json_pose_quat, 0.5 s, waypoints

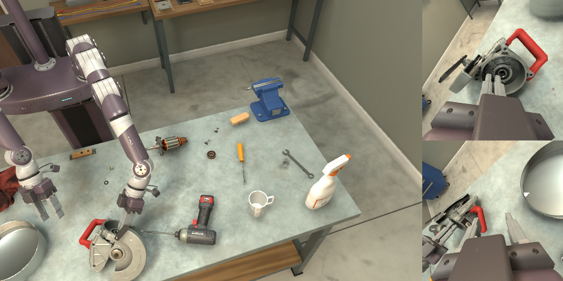R 621 -16 1073, 58 10 -81, -31 -89 -34, 56. L 699 195 1002, 51 -53 -68, -86 -29 -43, 8. Base. Camera 1205 389 2007, -60 16 -78, 30 95 -3
{"right": {"position": [0.621, -0.016, 1.073], "rotation": [0.120, -0.928, 0.206, -0.287], "gripper": 0.056}, "left": {"position": [0.699, 0.195, 1.002], "rotation": [0.036, 0.694, -0.596, 0.401], "gripper": 0.008}, "base": [0.000, 0.000, 0.000]}

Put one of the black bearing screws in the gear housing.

{"left": {"position": [0.705, 0.186, 0.999], "rotation": [0.040, 0.692, -0.599, 0.401], "gripper": 0.007}}
